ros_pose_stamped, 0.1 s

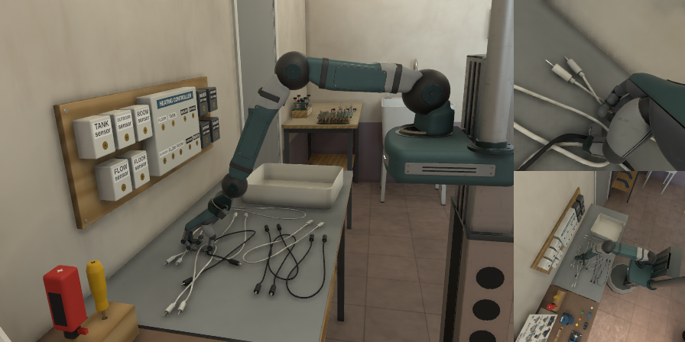R 676 131 -4, 0 11 -99, 100 4 0, 6, tips 18 31 106, 18 61 108, 6 44 74. Base. Camera 173 1135 566, 28 -92 -28, -96 -28 -5
pose: {position: {x: 0.6759, y: 0.1310, z: -0.0044}, orientation: {x: -0.693, y: -0.719, z: -0.038, w: 0.037}}
gripper: {position: 0.0057}
thumb: {thumb_x: 0.0180, thumb_y: 0.0314, thumb_z: 0.1065}
index: {index_x: 0.0184, index_y: 0.0607, index_z: 0.1080}
middle: {middle_x: 0.0063, middle_y: 0.0435, middle_z: 0.0739}
base: {forward: 0.0000, left: 0.0000, turn_left: 0.000}

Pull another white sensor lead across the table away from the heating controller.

pose: {position: {x: 0.6756, y: 0.1311, z: -0.0074}, orientation: {x: -0.693, y: -0.719, z: -0.037, w: 0.037}}
gripper: {position: 0.0018}
thumb: {thumb_x: 0.0174, thumb_y: 0.0317, thumb_z: 0.1063}
index: {index_x: 0.0184, index_y: 0.0556, index_z: 0.1080}
middle: {middle_x: 0.0066, middle_y: 0.0436, middle_z: 0.0735}
